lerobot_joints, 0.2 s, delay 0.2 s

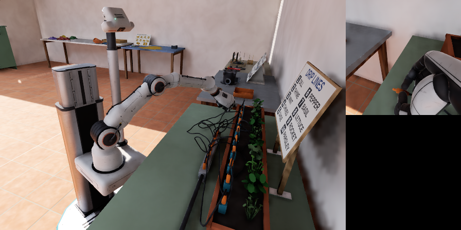R joints -79 48 56 -38 41 72, 251 877 831, -21 47 -86, 92 40 0, 0, tips 25 52 154, 26 79 156, 9 62 93, -14 58 83, -30 58 75. Torso joints 306. Base. Camera 882 -432 1420, -60 68 -43, 74 67 3
{"j1.pos": -79.3, "j2.pos": 47.7, "j3.pos": 55.7, "j4.pos": -37.8, "j5.pos": 40.7, "j6.pos": 72.2, "grip.pos": 0, "thumb_x.pos": 24.7, "thumb_y.pos": 52.4, "thumb_z.pos": 154.1, "index_x.pos": 26.2, "index_y.pos": 78.9, "index_z.pos": 156.0, "middle_x.pos": 9.2, "middle_y.pos": 62.2, "middle_z.pos": 93.0, "ring_x.pos": -13.8, "ring_y.pos": 58.0, "ring_z.pos": 82.9, "little_x.pos": -30.4, "little_y.pos": 58.2, "little_z.pos": 74.9, "t1.pos": 306.0, "forward.pos": 0.0, "left.pos": 0.0, "turn_left.pos": 0.0}

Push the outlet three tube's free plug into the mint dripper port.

{"j1.pos": -79.2, "j2.pos": 47.4, "j3.pos": 54.9, "j4.pos": -37.2, "j5.pos": 42.0, "j6.pos": 70.7, "grip.pos": 0, "thumb_x.pos": 25.1, "thumb_y.pos": 56.3, "thumb_z.pos": 152.5, "index_x.pos": 26.4, "index_y.pos": 75.8, "index_z.pos": 154.5, "middle_x.pos": 9.2, "middle_y.pos": 64.2, "middle_z.pos": 88.8, "ring_x.pos": -14.3, "ring_y.pos": 61.6, "ring_z.pos": 79.4, "little_x.pos": -30.3, "little_y.pos": 58.8, "little_z.pos": 72.8, "t1.pos": 306.0, "forward.pos": -0.2, "left.pos": 0.1, "turn_left.pos": 0.0}
